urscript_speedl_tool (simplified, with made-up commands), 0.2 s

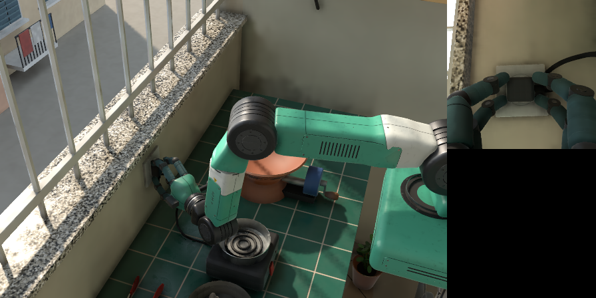R -151 915 1051, -61 0 79, -2 100 -1, 29, tips 19 -23 145, 18 22 145, -18 26 145, -18 -29 146. Camera 1073, 1 62 78, 100 -2 0

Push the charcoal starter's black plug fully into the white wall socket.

speedl(in_tool([0.000, -0.001, -0.035, 0.00, 0.00, 0.00]), a=5)
rq_move(134)
set_thumb([0.000, -0.030, 0.005])
set_index([0.000, 0.044, 0.004])
set_middle([0.000, 0.045, 0.004])
set_ring([0.000, -0.027, 0.003])
